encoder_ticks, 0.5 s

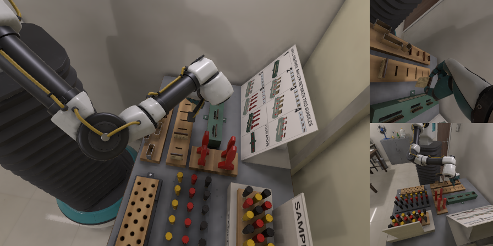R joints 6 47 91 86 -80 -103, 421 -386 120, 37 3 -93, -7 100 0, 17, tips 15 25 124, 16 69 125, 7 45 63, -11 43 56, -22 42 51. Torso joints 450. Base. Camera 14 -706 704, 43 39 -81, 70 -71 3
2113,2582,3078,3025,1140,881,17,15,25,124,16,69,125,7,45,63,-11,43,56,-22,42,51,450,0,0,2048

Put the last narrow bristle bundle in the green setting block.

2185,2479,3047,2817,1247,1122,1,17,47,118,18,47,118,7,44,63,-11,43,56,-21,41,52,450,0,0,2048
